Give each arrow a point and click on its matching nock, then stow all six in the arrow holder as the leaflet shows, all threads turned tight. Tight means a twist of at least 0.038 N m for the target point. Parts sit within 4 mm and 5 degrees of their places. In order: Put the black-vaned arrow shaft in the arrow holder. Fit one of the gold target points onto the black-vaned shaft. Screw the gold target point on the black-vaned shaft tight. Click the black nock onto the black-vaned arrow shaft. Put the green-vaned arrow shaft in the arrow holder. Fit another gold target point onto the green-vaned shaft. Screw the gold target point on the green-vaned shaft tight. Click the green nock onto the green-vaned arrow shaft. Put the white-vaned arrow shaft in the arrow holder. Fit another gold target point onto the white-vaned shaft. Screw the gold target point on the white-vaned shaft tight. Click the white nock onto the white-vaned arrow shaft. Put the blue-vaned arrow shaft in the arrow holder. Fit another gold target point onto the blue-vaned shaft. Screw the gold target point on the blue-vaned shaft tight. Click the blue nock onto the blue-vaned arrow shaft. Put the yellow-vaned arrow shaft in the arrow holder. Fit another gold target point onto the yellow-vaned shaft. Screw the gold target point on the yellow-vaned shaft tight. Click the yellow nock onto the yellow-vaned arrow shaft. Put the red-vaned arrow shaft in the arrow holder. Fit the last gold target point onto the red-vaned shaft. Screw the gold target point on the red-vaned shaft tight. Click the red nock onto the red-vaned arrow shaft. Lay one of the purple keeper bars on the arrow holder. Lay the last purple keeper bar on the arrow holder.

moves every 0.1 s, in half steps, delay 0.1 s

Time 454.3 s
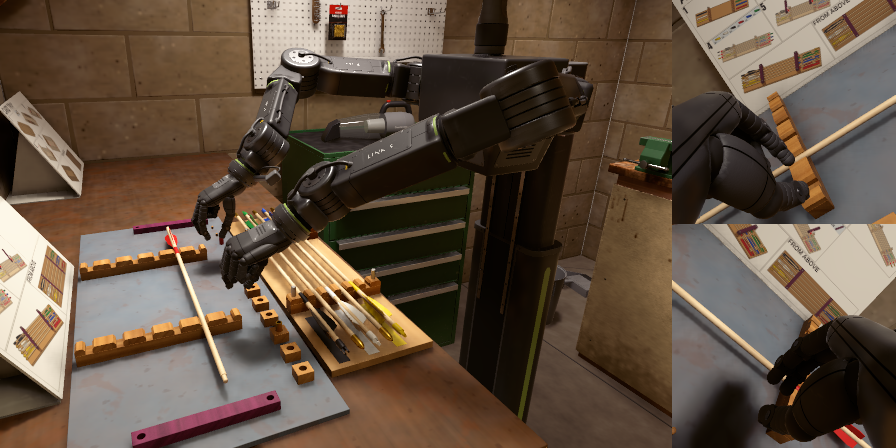C522 R441592469489599495410488458016t513525605i520554606m505554605r492534555l482533550e480522550 L464592417473596508588521543007t512475605i513446605m506463562r492466555l482467550e558521406

R456502480497500507500 L441504532
hold
hold
L504500501498500500500
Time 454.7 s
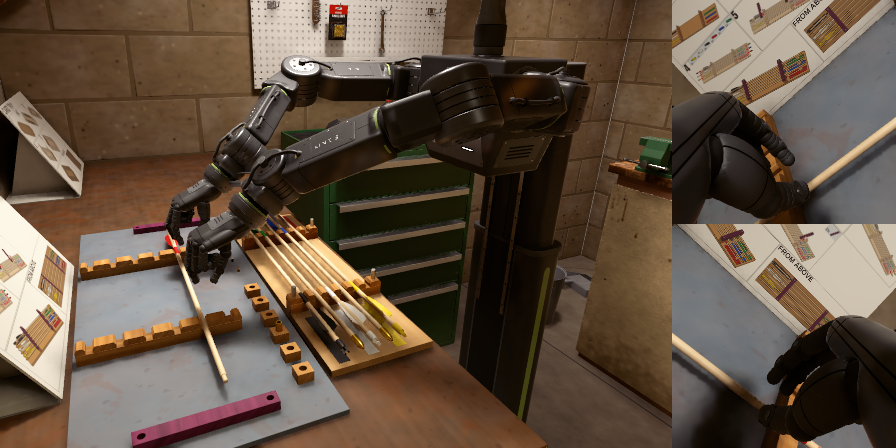C522 R430593464486599493411484458016t513525605i520554606m505554605r492534555l482533550e481525544 L449592423484599494589517542007t512475605i513446605m506463562r492466555l482467550e545522417

L502500502
hold
hold
hold
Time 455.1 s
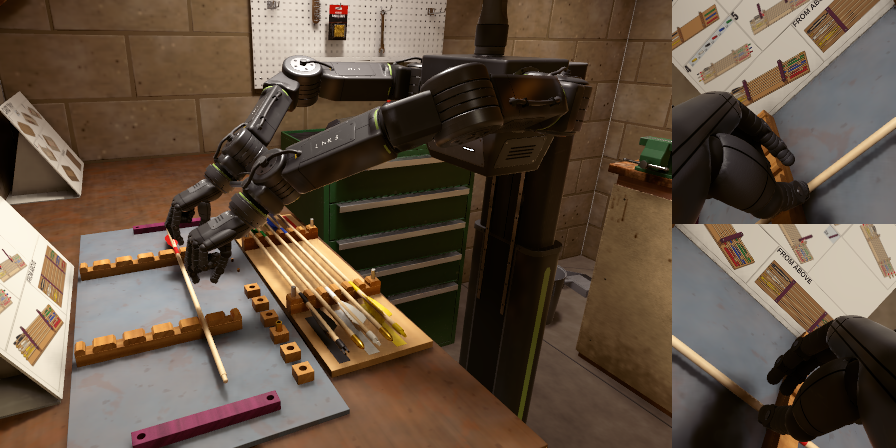C522 R430593464485599493411483458016t513525605i520554606m505554605r492534555l482533550e481526544 L449592423484598493589517542007t512475605i513446605m506463562r492466555l482467550e544523418

L507498503
R504498501 L509498502
L509498502
R504500501
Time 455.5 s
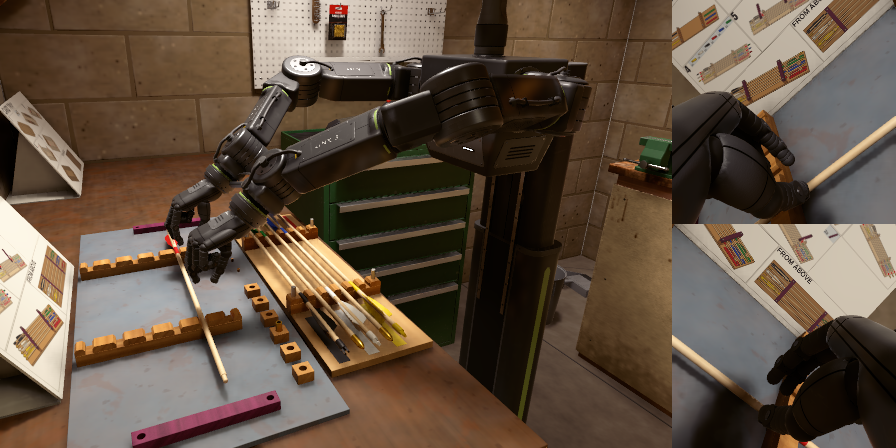C522 R430593464485599493411483458016t513525605i520554606m505554605r492534555l482533550e481526544 L449592423484598493589517542007t512475605i513446605m506463562r492466555l482467550e544523417

hold
hold
hold
R491516496 L491518496
R480532490 L478536490
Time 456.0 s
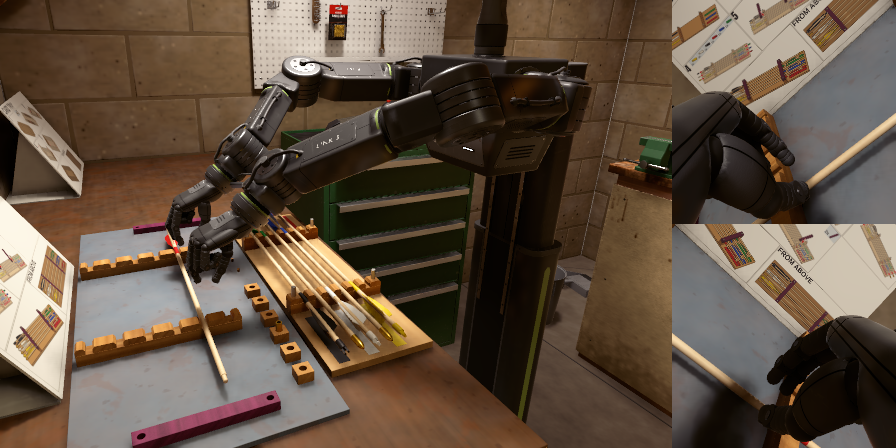C522 R430593464485599493411483458016t513525605i520554606m505554605r492534555l482533550e481526544 L449592423484598493589517542007t512475605i513446605m506463562r492466555l482467550e545522417

R475542486 L473548489500498500500
R480542490 L478546492
R491538496 L489540496
R498532500 L498532500
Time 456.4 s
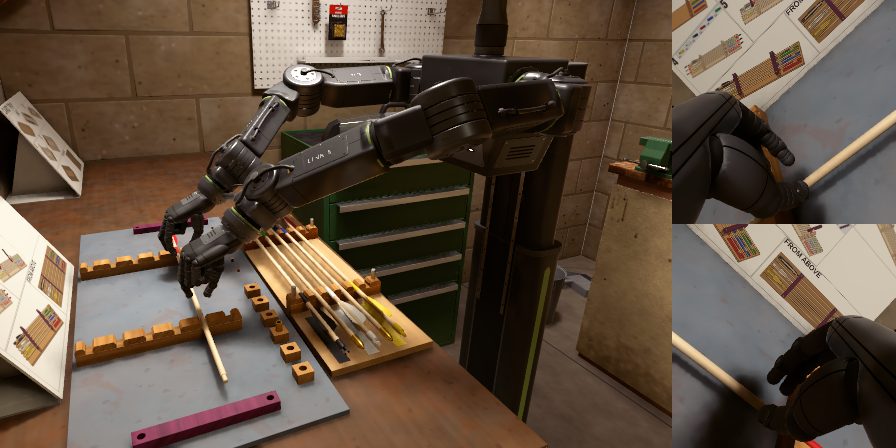C522 R426599462485599493411484458016t513525605i520554606m505554605r492534555l482533550e482531540 L445599421485599493589517542007t512475605i513446605m506463562r492466555l482467550e541528420

R504522501 L502522502
hold
R502504502498502500500
hold
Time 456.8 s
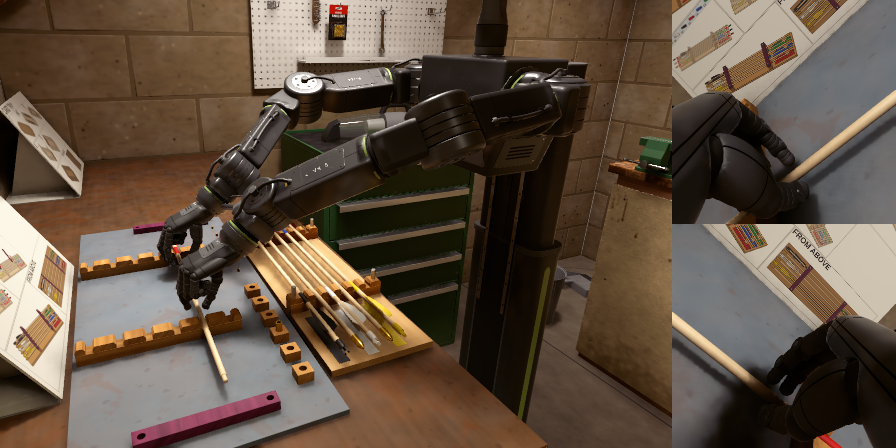C522 R426603461485599493411483458016t513525605i520554606m505554605r492534555l482533550e483535539 L445603421485599493589517542007t512475605i513446605m506463562r492466555l482467550e540532422

hold
hold
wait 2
R505496503 L504496501
hold
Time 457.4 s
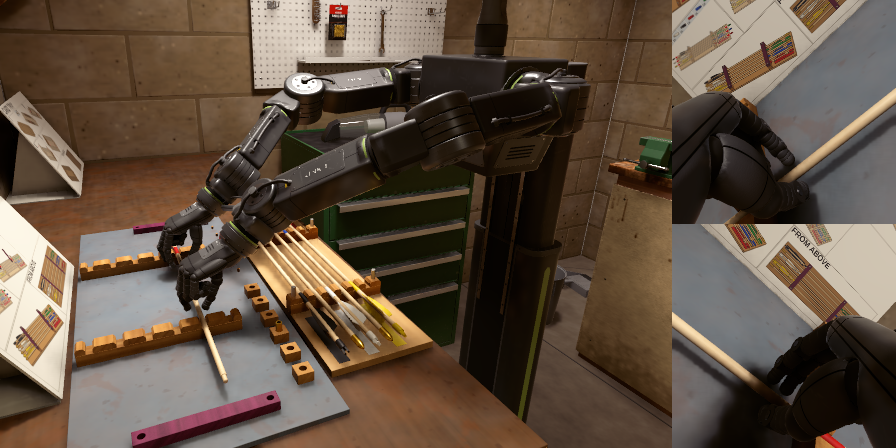C522 R426604461485599492411483459016t513525605i520554606m505554605r492534555l482533550e483535539 L445604421484598493589517543007t512475605i513446605m506463562r492466555l482467550e540532422

hold
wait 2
R500498502 L502500502
R500500502
hold
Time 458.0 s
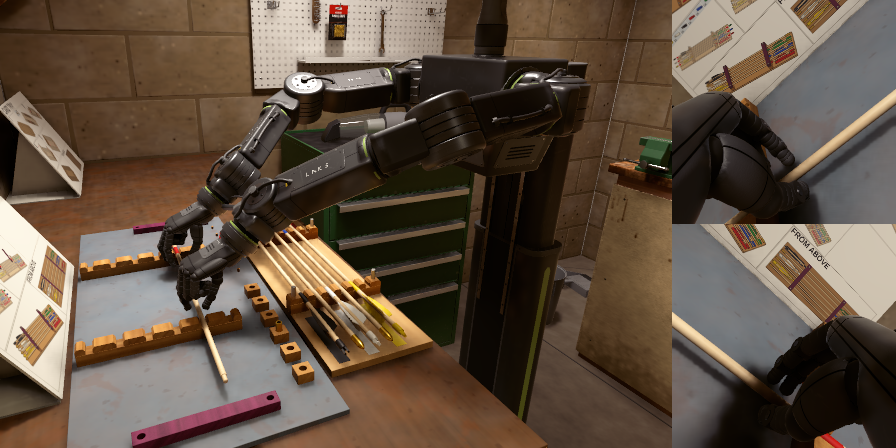C522 R426603461485599492411483459016t513525605i520554606m505554605r492534555l482533550e483535539 L445604421484598493589517543007t512475605i513446605m506463562r492466555l482467550e541532422

hold
hold
Rt500506500i500494500m500495500 Lt500495500i500505500
hold
Rt500506500i500493500m500495500 Lt500495500i500505500
